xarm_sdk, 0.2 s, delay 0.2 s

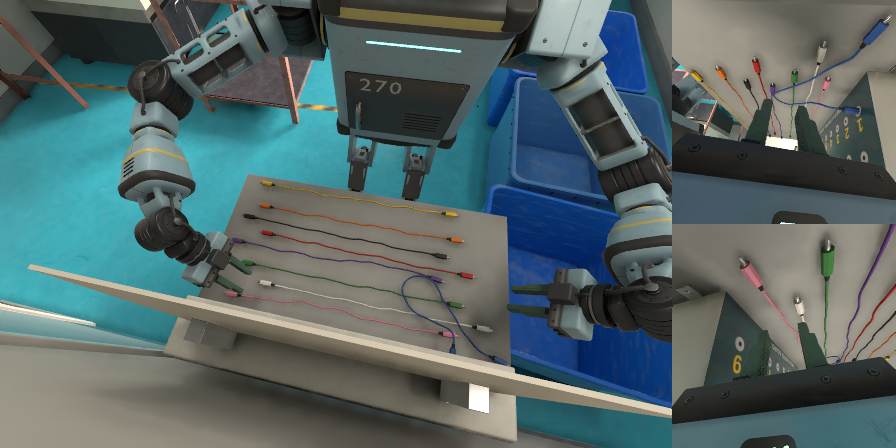R 538 -292 78, 13 53 -84, -99 10 -9, 35. L 476 295 134, -13 -56 -82, 98 -22 0, 30. Base. Camera 675 -15 765, -42 -12 -90, -21 98 -3
right.set_servo_cartesian([537.7, -292.3, 77.9, -173.7, 32.7, -92.4])
right.set_gripper_position(274)
left.set_servo_cartesian([476.1, 294.5, 133.8, -179.9, 35.3, 77.3])
left.set_gripper_position(234)
base.move(0.0, 0.0, 0.0)

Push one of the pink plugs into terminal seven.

right.set_servo_cartesian([555.5, -334.9, 52.9, -180.0, 35.3, -101.0])
left.set_servo_cartesian([476.3, 294.4, 133.6, -179.9, 35.3, 77.4])
base.move(0.2, 0.1, 0.0)
